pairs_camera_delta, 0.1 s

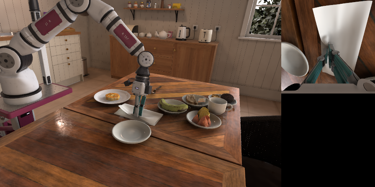R -16 90 826, -15 97 18, 43 -10 90, 2. Camera 422, 4 -92 -39

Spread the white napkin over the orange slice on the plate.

position x=+1 y=-12 z=-3 rotation rx=+2.7 ry=+0.6 rz=-1.1 grip=-2
